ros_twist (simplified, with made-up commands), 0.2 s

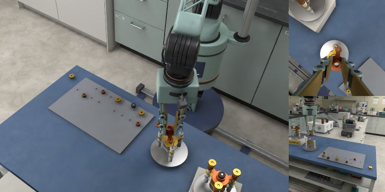R 844 48 1033, 0 0 -100, 36 -93 0, 27. Base. Camera 1555 172 1939, -65 -21 -73, -34 94 4

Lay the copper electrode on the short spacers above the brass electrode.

twist: {linear: {x: -0.006, y: 0.034, z: -0.009}, angular: {x: 0.00, y: 0.00, z: 0.00}}
gripper: {position: 0.000}
cmd_vel: {linear: {x: 0.000, y: 0.000}, angular: {z: 0.00}}
